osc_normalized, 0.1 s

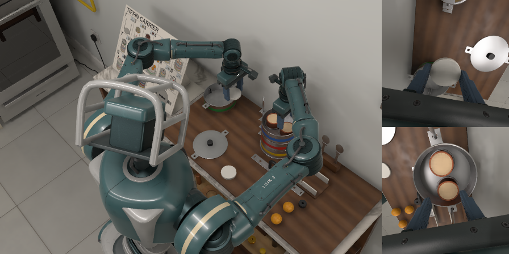R 568 -30 190, 1 0 -100, 100 3 1, 56. L 550 205 167, 0 0 -100, -100 1 0, 55. Base. Camera -217 -587 1378, 36 51 -78, 74 -67 -10

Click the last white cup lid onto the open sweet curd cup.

[-0.144, 0.045, 0.051, 0.000, 0.000, 0.000, -0.01, 0.007, 0.000, 0.161, 0.000, 0.000, 0.000, 0.18, 0.000, 0.000, 0.000]
